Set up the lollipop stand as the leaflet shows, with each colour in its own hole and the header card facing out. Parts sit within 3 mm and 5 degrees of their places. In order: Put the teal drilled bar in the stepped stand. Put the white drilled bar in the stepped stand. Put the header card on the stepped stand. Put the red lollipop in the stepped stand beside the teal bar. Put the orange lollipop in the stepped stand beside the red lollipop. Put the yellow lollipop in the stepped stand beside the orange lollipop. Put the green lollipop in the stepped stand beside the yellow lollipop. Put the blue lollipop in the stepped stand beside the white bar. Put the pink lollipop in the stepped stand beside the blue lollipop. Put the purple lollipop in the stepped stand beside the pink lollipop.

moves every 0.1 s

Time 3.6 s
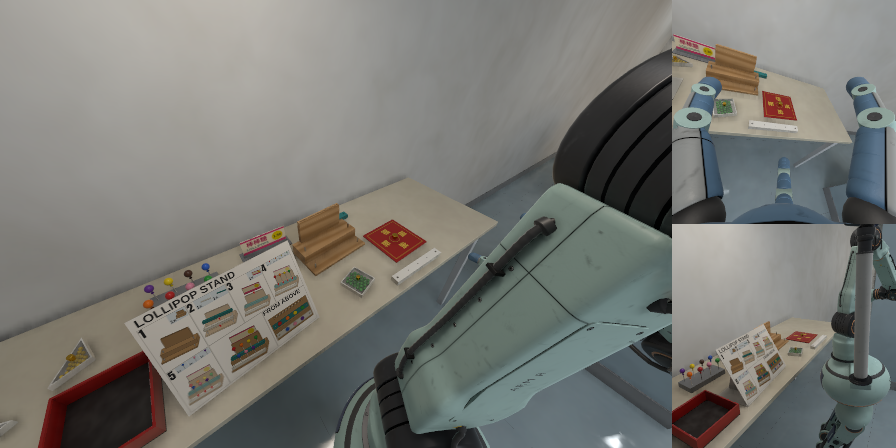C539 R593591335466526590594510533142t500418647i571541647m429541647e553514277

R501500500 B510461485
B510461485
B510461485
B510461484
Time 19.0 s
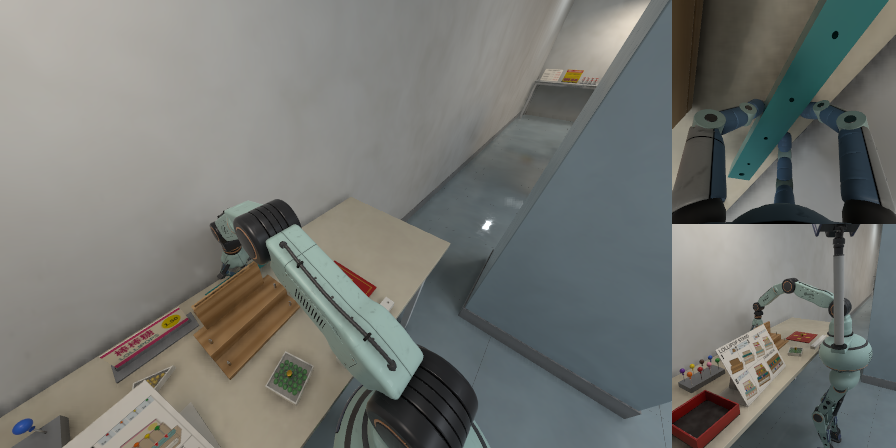C539 R407678391488599511424484562043t500467647i524514646m477515646e470573332

R513453499
R517450500t500509497i500495499m501494499
R520451500
R524453499
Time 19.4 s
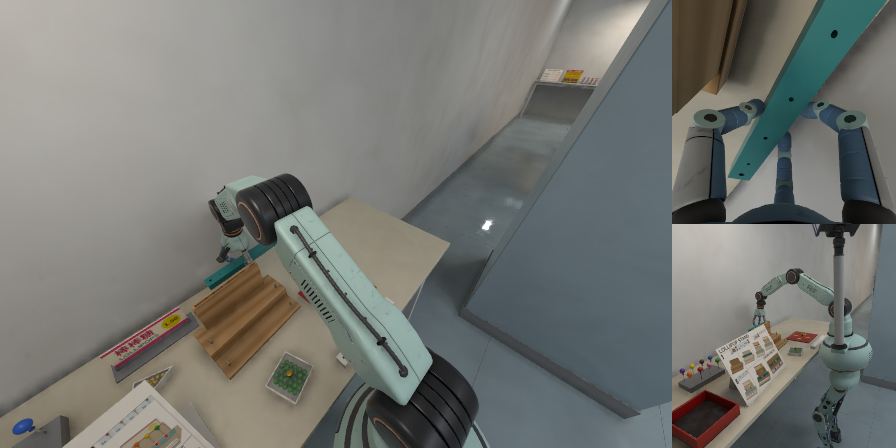C539 R414657391487599511424483562043t500466647i524514646m477514646e477557328

R529457499
R537464499
R543471499499499499500
R548480499
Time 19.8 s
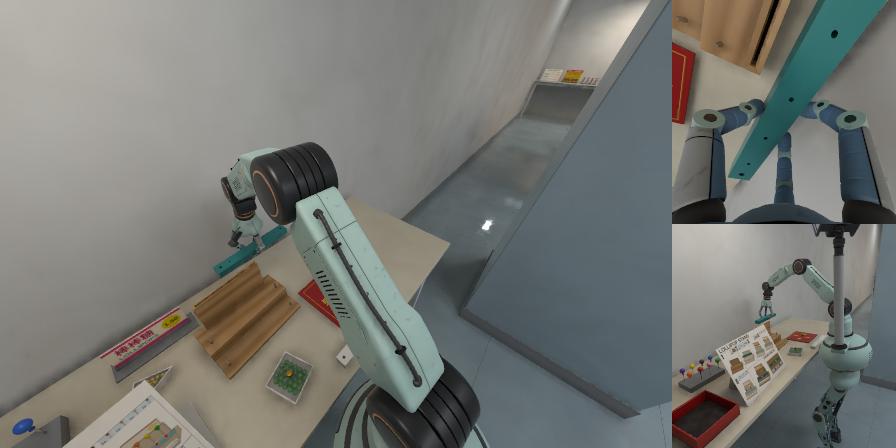C539 R430640390488599510423484562043t500466647i524514646m477514646e488542323

R551488499
R553494499
R553499500
R552507499
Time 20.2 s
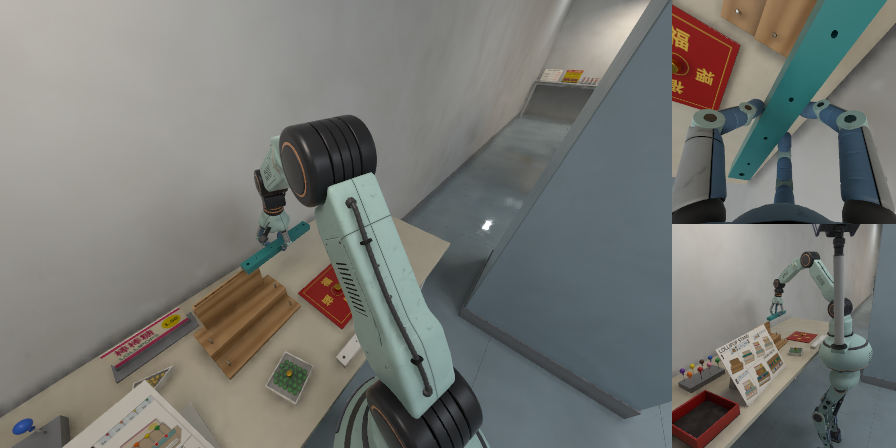C539 R453637390487599510423484562043t500466647i524514646m477514646e500532320

R549514499
R543520499
R536523499500499499500
R526520500
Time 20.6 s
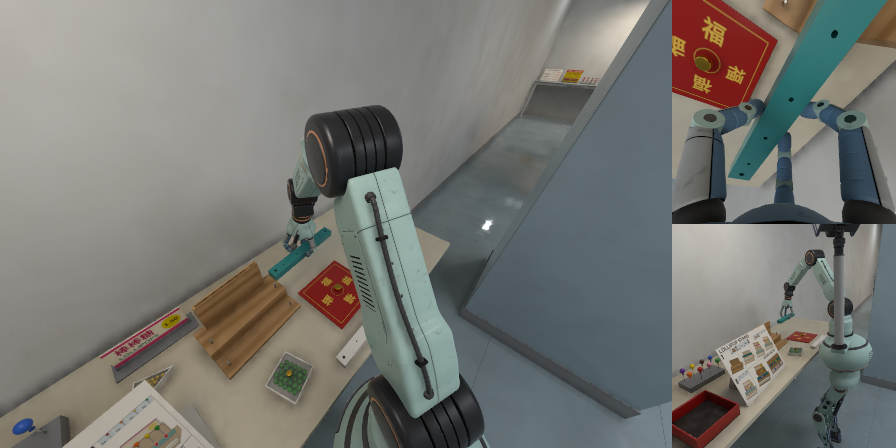C539 R472646390488599510423484561043t500466647i524514646m477514646e507530321

R517516500
R509509500
hold
hold
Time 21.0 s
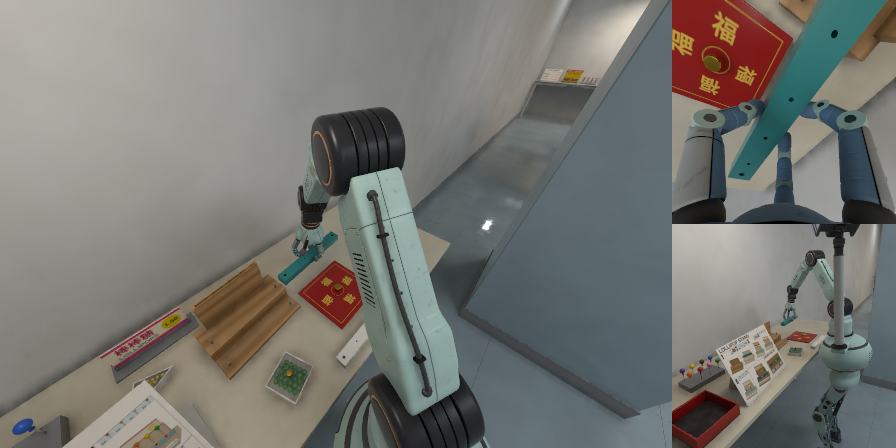C539 R477650390488599510422485561043t500466647i524514646m477514646e508531323

hold
B500501500
B500504500
B500507500
B500511500
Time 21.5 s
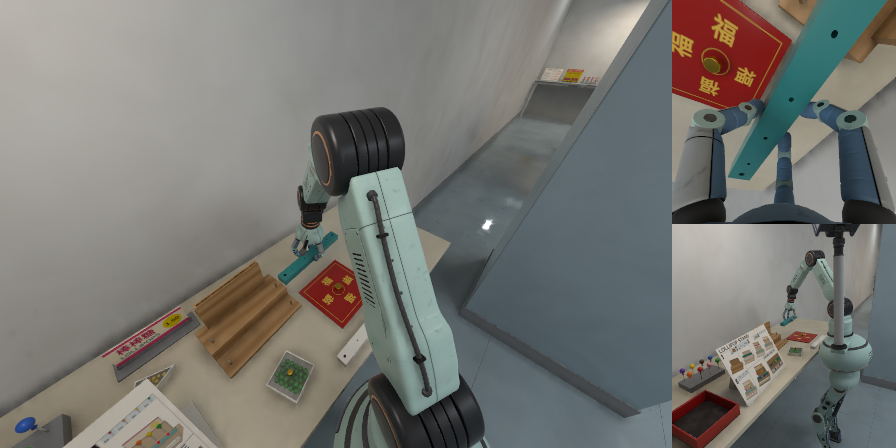C539 R477650390488599510422485561043t500466647i524514646m477514646e508531322

B500515500
B500519500
B500522500
B500525500
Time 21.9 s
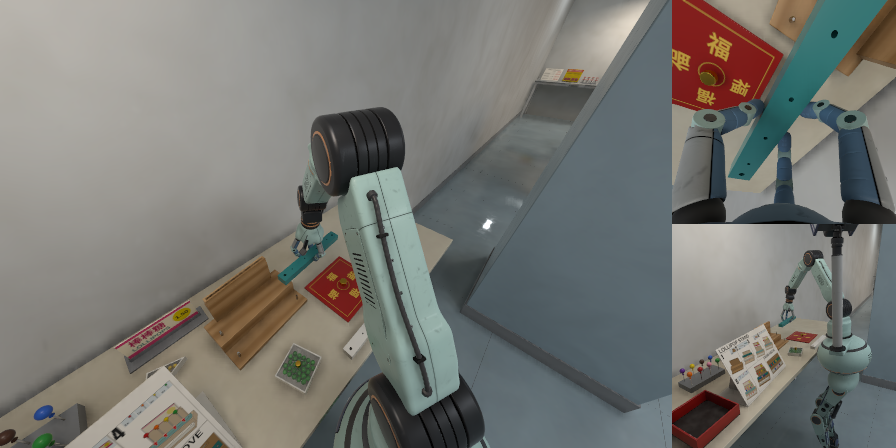C539 R477650390488599510422485561043t500466647i524514646m477514646e508531322

B500528500
B500531500
B500533500
B500534500
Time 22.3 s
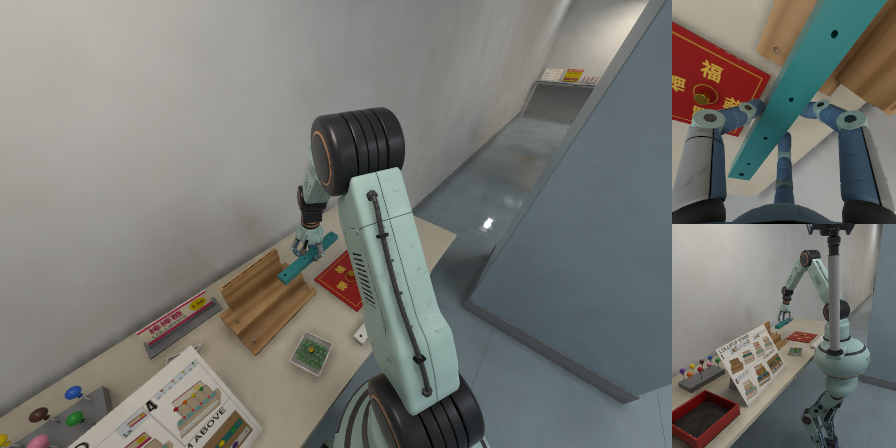C539 R477650390488599510422485561043t500466647i524514646m477514646e508531323

B500535499
B500537499
B500538500
B500538500
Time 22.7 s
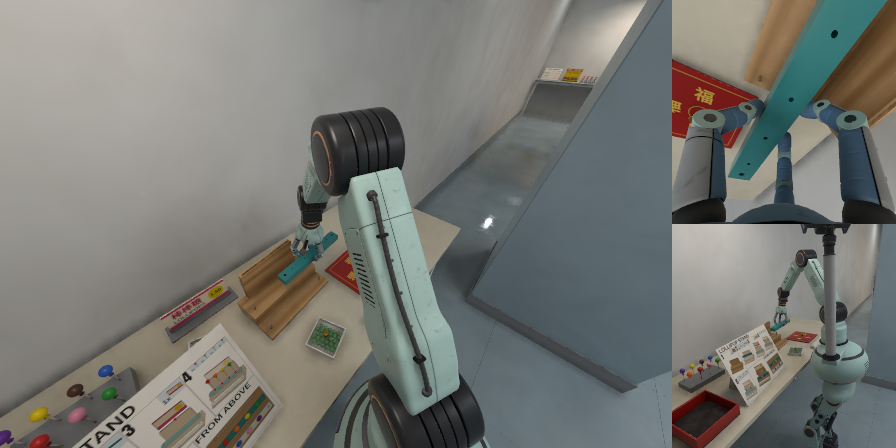C539 R477650390488599510422485561043t500466647i524514646m477514646e508531323

B500537500
B500537500
B500536500
B500535500
